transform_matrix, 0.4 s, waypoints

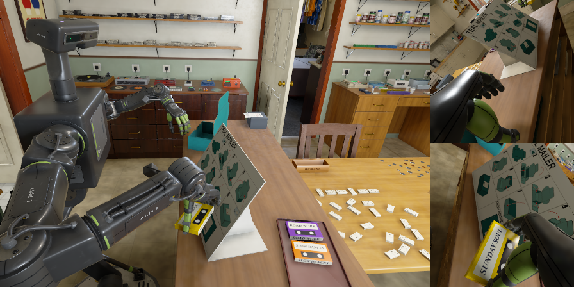R 382 -282 1036, -5 2 -100, 53 85 -1, 96, tips 14 -16 122, 21 107 124, 4 106 124, -13 105 121, -28 102 104. L 368 322 1023, 13 -21 -97, -51 82 -25, 72, tips 15 -3 124, 21 -90 125, 4 -90 125, -13 -91 122, -27 -92 108. Base. Camera 311 -842 1538, 18 88 -44, 98 -19 3
right matrix: -0.844 0.535 -0.045 0.382 0.534 0.845 0.016 -0.282 0.047 -0.011 -0.999 1.036; gripper: 0.096; thumb: 0.014 -0.016 0.122; index: 0.021 0.107 0.124; middle: 0.004 0.106 0.124; ring: -0.013 0.105 0.121; little: -0.028 0.102 0.104
left matrix: -0.850 -0.512 0.127 0.368 -0.528 0.822 -0.214 0.322 0.006 -0.249 -0.969 1.023; gripper: 0.072; thumb: 0.015 -0.003 0.124; index: 0.021 -0.090 0.125; middle: 0.004 -0.090 0.125; ring: -0.013 -0.091 0.122; little: -0.027 -0.092 0.108
base: 0.000 0.000 0.000

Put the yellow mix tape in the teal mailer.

right matrix: -0.844 0.535 -0.045 0.382 0.535 0.845 0.015 -0.282 0.046 -0.012 -0.999 1.036; gripper: 0.092; thumb: 0.014 -0.001 0.126; index: 0.021 0.098 0.126; middle: 0.004 0.104 0.125; ring: -0.012 0.101 0.122
left matrix: -0.852 -0.506 0.130 0.368 -0.523 0.824 -0.217 0.322 0.002 -0.253 -0.967 1.023; ring: -0.013 -0.090 0.122; little: -0.027 -0.091 0.108
base: -0.013 0.103 0.025
